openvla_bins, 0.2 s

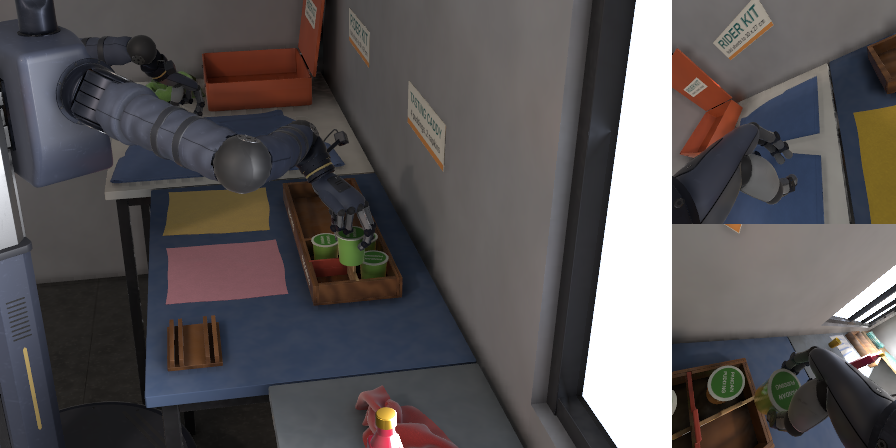R 31 29 1790, 6 91 41, 76 23 -61, 48, tips 15 14 124, 24 77 125, 7 77 125, -10 43 56, -22 41 51. L -385 -278 2358, 1 90 44, -77 29 -57, 22, tips 15 -28 124, 24 -66 125, 7 -65 125, -10 -40 66, -22 -39 59. Base. Camera 960, -1 -90 -44

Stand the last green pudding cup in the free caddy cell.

108 125 150 128 128 128 88 128 128 128 128 128 128 128 128 128 128 128 128 128 128 128 128 128 128 128 128 128 59 128 128 128 128 128 128 128 128 128 128 128 128 128 128 128 128 128 128
